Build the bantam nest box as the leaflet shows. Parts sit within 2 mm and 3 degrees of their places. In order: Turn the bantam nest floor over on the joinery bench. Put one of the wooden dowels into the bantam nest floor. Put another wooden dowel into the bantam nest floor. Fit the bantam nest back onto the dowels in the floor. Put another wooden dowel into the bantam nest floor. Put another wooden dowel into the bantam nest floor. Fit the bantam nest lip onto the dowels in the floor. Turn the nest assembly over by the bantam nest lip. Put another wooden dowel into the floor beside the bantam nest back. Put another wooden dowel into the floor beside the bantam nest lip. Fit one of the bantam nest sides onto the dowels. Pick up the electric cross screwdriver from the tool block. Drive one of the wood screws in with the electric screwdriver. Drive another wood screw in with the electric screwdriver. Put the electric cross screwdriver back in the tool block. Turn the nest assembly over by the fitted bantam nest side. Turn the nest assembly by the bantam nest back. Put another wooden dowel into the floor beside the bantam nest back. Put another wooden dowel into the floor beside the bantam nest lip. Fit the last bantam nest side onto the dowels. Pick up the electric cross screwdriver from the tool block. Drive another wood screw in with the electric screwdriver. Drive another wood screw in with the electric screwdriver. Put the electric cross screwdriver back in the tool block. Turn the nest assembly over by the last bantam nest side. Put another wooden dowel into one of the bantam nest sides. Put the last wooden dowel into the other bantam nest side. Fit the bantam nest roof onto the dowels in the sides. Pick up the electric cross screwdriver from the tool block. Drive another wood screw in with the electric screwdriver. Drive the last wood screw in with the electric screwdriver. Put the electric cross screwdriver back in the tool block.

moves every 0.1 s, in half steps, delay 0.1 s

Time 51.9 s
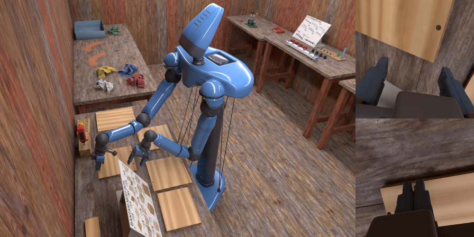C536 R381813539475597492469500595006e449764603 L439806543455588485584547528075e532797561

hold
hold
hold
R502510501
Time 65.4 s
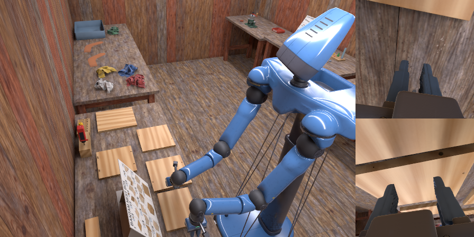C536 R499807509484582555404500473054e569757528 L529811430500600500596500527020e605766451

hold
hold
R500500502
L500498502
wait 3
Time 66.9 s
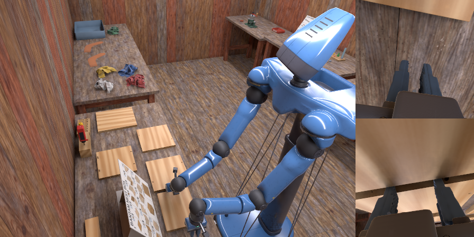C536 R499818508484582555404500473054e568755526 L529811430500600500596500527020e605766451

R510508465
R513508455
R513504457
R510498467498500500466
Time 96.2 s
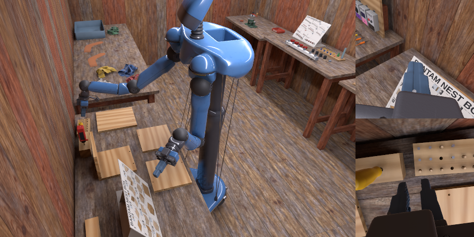C536 R338775631477597492466500594020e431724645 L484721444456528415412502547000e534758549

R500502504 L507498493
hold
hold
R500500500
R500508500e498506500 L502508500e500508500
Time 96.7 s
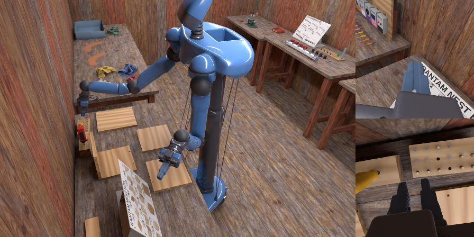C536 R337775632476597492468500595020e431724646 L486720442459527413410500543000e534758549

R500520500e500520500 L502522500e500522500
R502536500e500534500 L500536500e500536502
R500546500e500540500 L498546500e501540506
R500550500e500540500 L500548500e503540506
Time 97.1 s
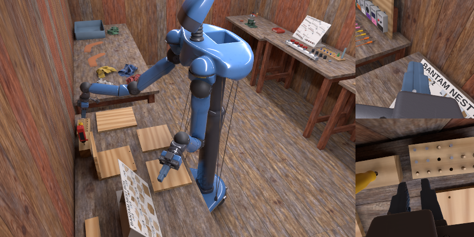C536 R337780632476597492468500595020e431728646 L487725442459527413410500543000e534762549

R500542500e500540500 L500542500e502540504
R502540500e500540500 L500540500e500540502
R500538500e500538500 L502540500e500540500
R500538500e498538500 L502540500e500540500
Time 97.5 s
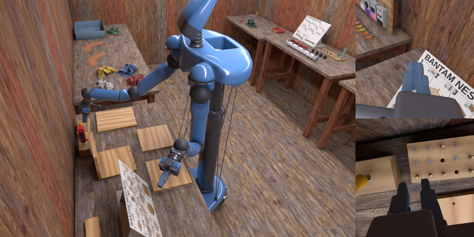C536 R337792632476597492468500595020e431740646 L486737442459527413410500543000e535773550

R500536500e500538500 L500538500e500540500
R500538500e500538500 L500536500e500540500
R500538500e500538500 L500536500e500540498
R500528500e498538500 L500528500e497540494
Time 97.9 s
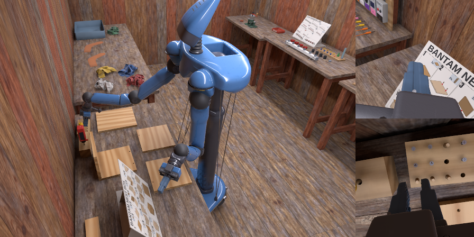C536 R337800632476597492468500595020e431748646 L486745442459527413410500543000e535782550

R500514500e498528500 L500516500e495530489
hold
hold
hold
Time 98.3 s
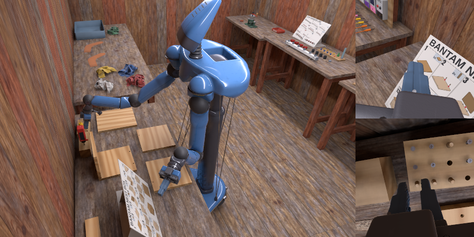C536 R337803631476597492468500595020e431752646 L486748442459527413410500543000e534785549

hold
R502504502
R498516502 L500500500
R496526502
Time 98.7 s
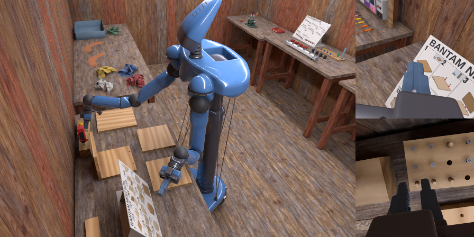C536 R337804632476597492468500595020e431752646 L486748442459527413410500543000e534785549

R496528502
R498524500
R500518500
R500516500
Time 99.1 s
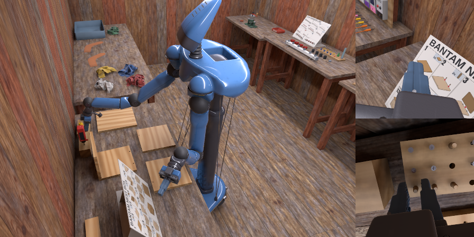C536 R336810632476597492468500595020e430751646 L486748442459527413410500543000e534785549

hold
R500502500
R500500500500502500480
hold
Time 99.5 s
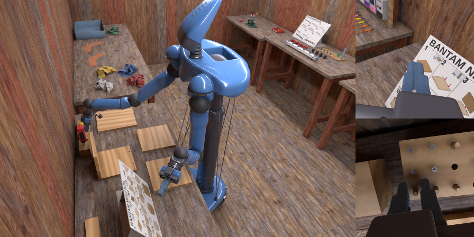C536 R336811632476597492468500595020e430751646 L486748442459527413410500543000e534785549

hold
hold
hold
hold
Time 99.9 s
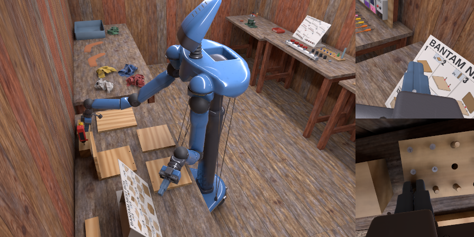C536 R336812632476597492469500595006e430751646 L486748442459527413410500543000e534785549

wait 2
R500478500
R502458498
R511452493502500500500
R520454486504500498500
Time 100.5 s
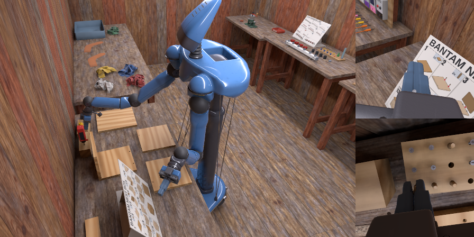C536 R337804631476597493469499595006e431752645 L486748442459527413410500543000e534785549

R536454472504500497500
R552454456504502497500
R568466440506502497500
R581478425504502497500
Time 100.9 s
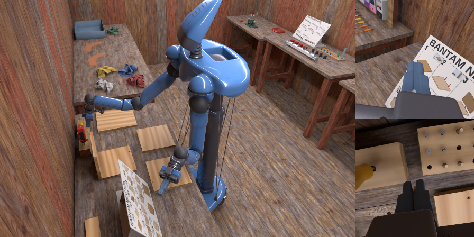C536 R346795624477597496470497595006e435756642 L486748442459527413410500543000e534785549

R592492418502502496500
R597504417502500496500
R597512417
R599514417
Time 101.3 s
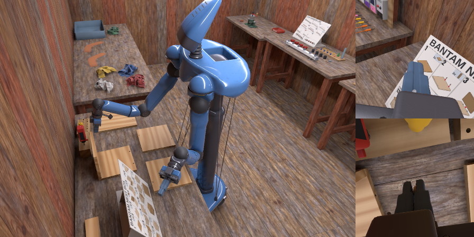C536 R369795604479598499470495595006e450767633 L486748442459527413410500543000e534785549

R600514419498500498500
R600512421
R600512421
R602512424498500500500
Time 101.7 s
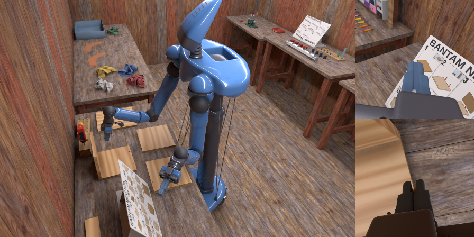C536 R388797588479598498470495595006e460772629 L486748442459527413410500543000e534785549

R604512426496498500500
R603512428496498500500
R601514428496498502500
R599514433496498502500
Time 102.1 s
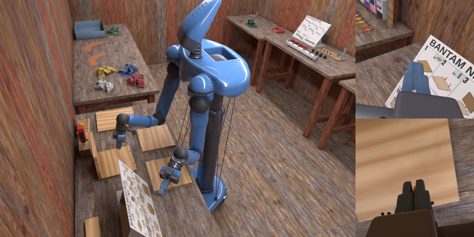C536 R411800572478598496469497595006e473777626 L486748442459527413410500543000e534785549

R588516442496498502500
R574522452496498502500
R552526466496500502500
R535532478496500502500
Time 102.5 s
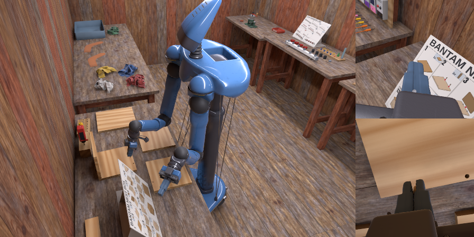C536 R431805559476597493469499595006e483779626 L486748442459527413410500543000e534785549

R517534490498500502500
R504534498
R500520500
R500506500
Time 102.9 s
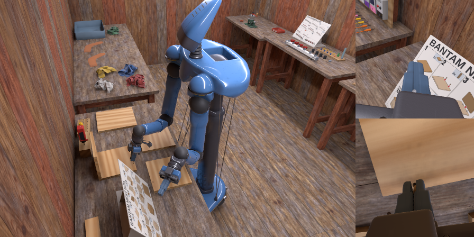C536 R433811558476597492469500595006e485780628 L486748442459527413410500543000e534785549

R500500500
hold
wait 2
R498504498
R498510498
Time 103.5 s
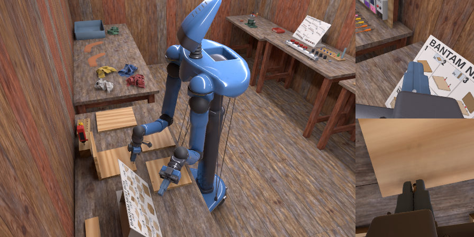C536 R433812558476597492469500595006e486780628 L486748442459527413410500543000e534785549

R500514500
R500514500
R500510500
hold
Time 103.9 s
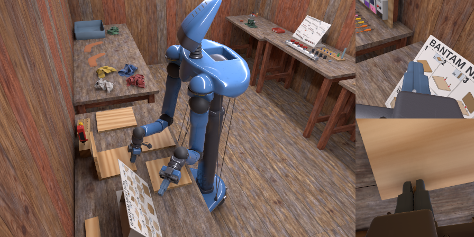C536 R433814557476597492469500595006e486780628 L486748442459527413410500543000e534785549

hold
hold
R500512500
R500518500
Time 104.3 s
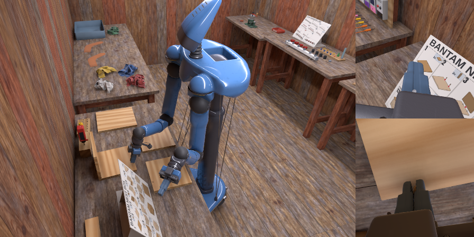C536 R433814557475597492469500595006e486780628 L486748442459527413410500543000e534785549

R500512500
R500504500500500500510
R500504500500500498508
hold
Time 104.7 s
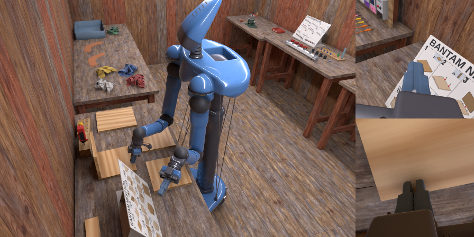C536 R433815557476597492469500595006e486781628 L486748442459527413410500543000e534785549

R500502500500500500500
R500496502
R502486502
R504476502
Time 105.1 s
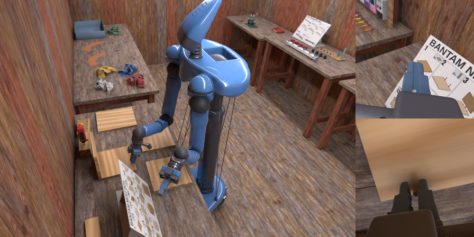C536 R433814558476597492469500595014e486781628 L486748442459527413410500543000e534785549

R504480500
R502490498
R500496500
hold
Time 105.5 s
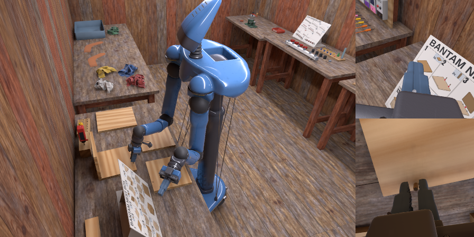C536 R433811558476597492469500595014e486780628 L486748442459527413410500543000e534785549

hold
R500500500500500500486
hold
hold
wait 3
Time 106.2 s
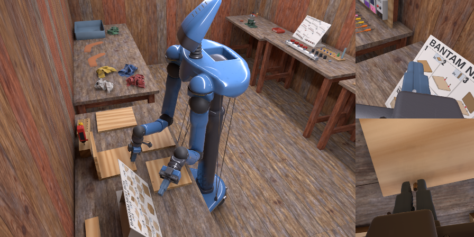C536 R433811558476597492469500595000e486780628 L486748442459527413410500543000e534785549

hold
R500508500
R500516500
R502518500
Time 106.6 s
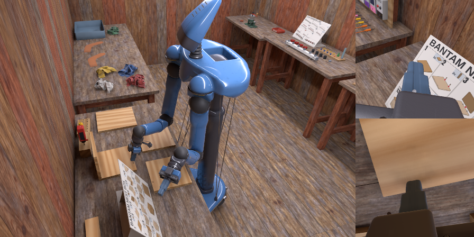C536 R433812558476597492469500595000e486780628 L486748442459527413410500543000e534785549

R502520500
R500528500
R500530500
R500532500
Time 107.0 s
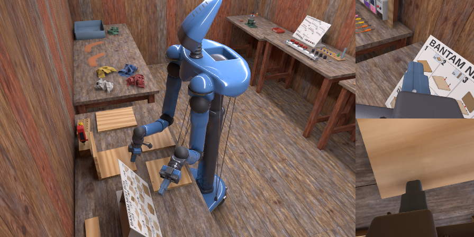C536 R433814558475596492469500595000e486780628 L487748443458526413410500543000e534785549

R500534500
hold
hold
R500510500
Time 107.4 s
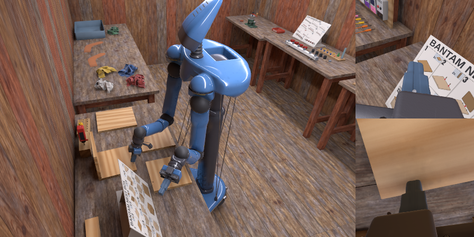C536 R433814558474596491469500595000e486781629 L487748443458526413410500543000e534785549

R498488502502500496520
R487470507
R474460517500500498500
R458468533502500496500
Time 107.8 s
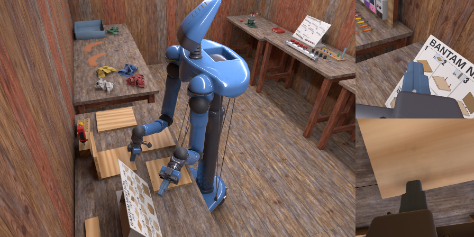C536 R432811558476597493469499595000e485780627 L486749442459527413410500543000e534786548

R440478543503500494500
R421484553503500494500
R408488562504502497500
R403492567504502497500
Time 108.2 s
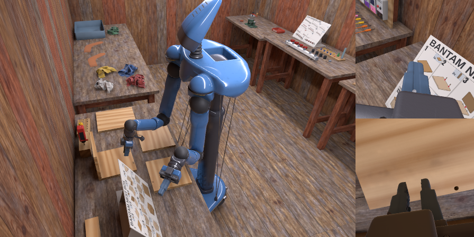C536 R419805567479598494469499595020e478779627 L487748442458527413410500543000e534785549

R403492571502502496500
R404492575502502498500
R404492575
R404492575502500500500
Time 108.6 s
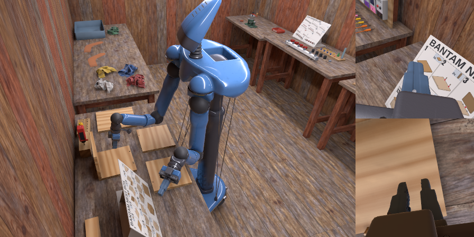C536 R394803585482598497470498595020e465774630 L486748442458527413410500543000e534785549

R404492577
R406492577500500500500
R408492578
R408492580498500502500
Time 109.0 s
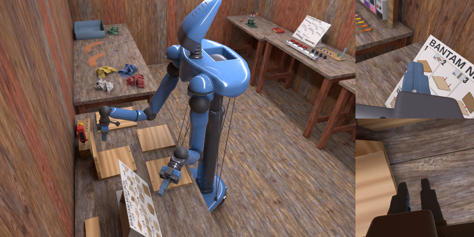C536 R373802602483599497470498595020e451768634 L486748442458527413410500543000e534785549

R410492582
R412494582498500504500
R414498580497500506500
R423504573497498506500
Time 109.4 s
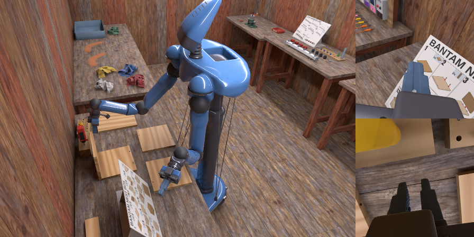C536 R353801621482598495470499595020e438759641 L486748442458527413410500543000e534785549

R434506567497498506500
R445510556497500506500
R456510545499500506500
R468510532499500506500
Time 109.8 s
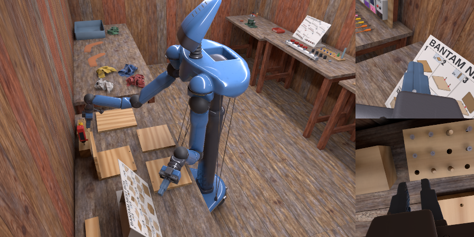C536 R339803635479597493469500595020e430752647 L486748442458527413410500543000e534785549

R477508523499500506500
R486504512
hold
hold
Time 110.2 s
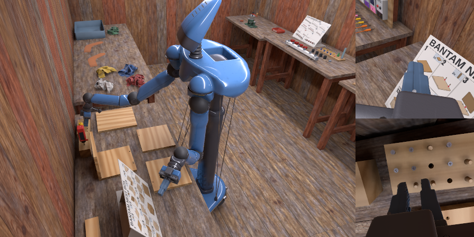C536 R334804639476597492469500595020e429750649 L486748442459527413410500543000e534785549

hold
hold
R500516498
R500532498
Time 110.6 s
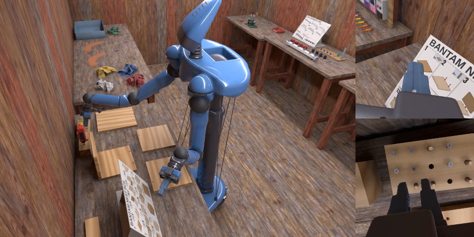C536 R334804639475597492469500595020e429750649 L486748442459527413410500543000e534785549

R500534500
R500526500
R500514500
hold
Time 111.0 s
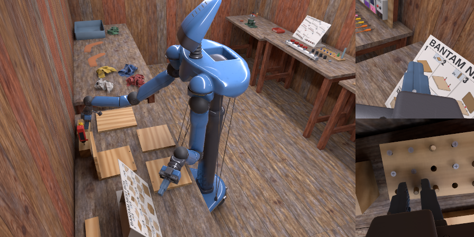C536 R334811639476597492469500595020e428749649 L486748442459527413410500543000e534785549

hold
R502498500500500500480
hold
R500500500
hold
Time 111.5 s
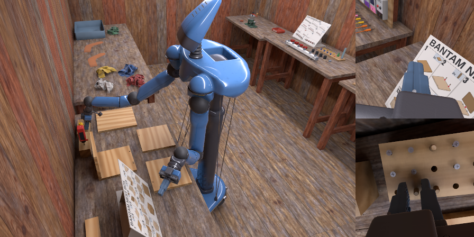C536 R335811639476597492469500595020e429750649 L486748442459527413410500543000e534785549

hold
hold
hold
hold
R500478500
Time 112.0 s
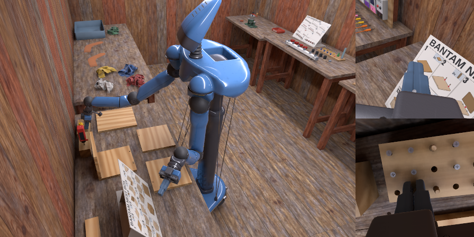C536 R334811639476597492469500595006e428749649 L486748442459527413410500543000e534785549

R502458498
R515456490
R533466478502500498500
R553478462504502498500
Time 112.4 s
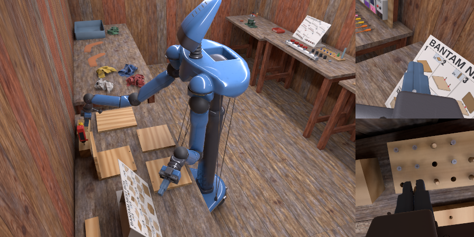C536 R338803636476597493469499595006e432753648 L486748442459527413410500543000e534785549

R570488450504502497500
R588498438503502494500
R601500431
R607502428502500496500
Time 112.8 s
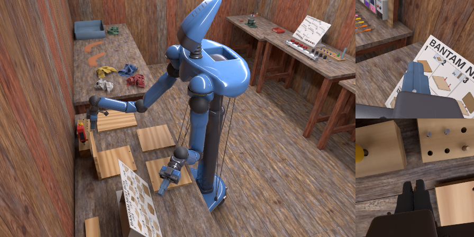C536 R357801623478597495470498595006e445766642 L486748442459527413410500543000e534785549

R611504429
R611504429
R611504431
R613502433
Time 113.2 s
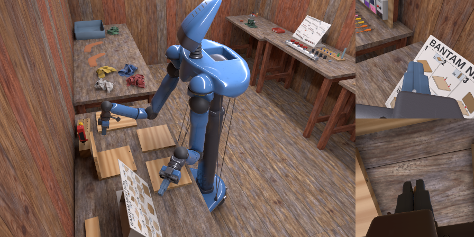C536 R381802608478598496470497595006e462775638 L486748442459527413410500543000e534785549

R615502433498500500500
R613504435496498500500
R610504439496498500500
R599506445496498502500
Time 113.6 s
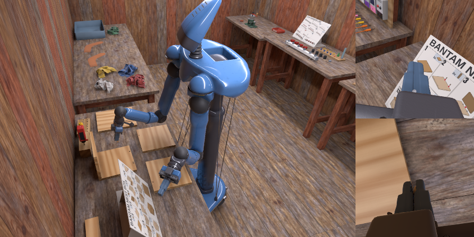C536 R406802594478597495469498595006e478781638 L486748442459527413410500543000e534785549

R586512454496498502500
R565520465498498502500
R545528477498500502500
R522534488
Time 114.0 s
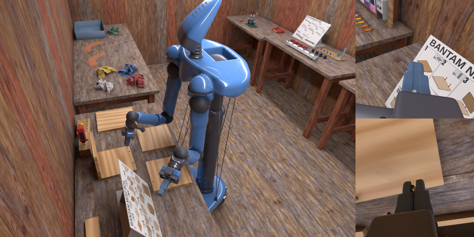C536 R420805586476597493468499595006e486783640 L486748442459527413410500543000e534785549

R506534497
R500522500
hold
hold
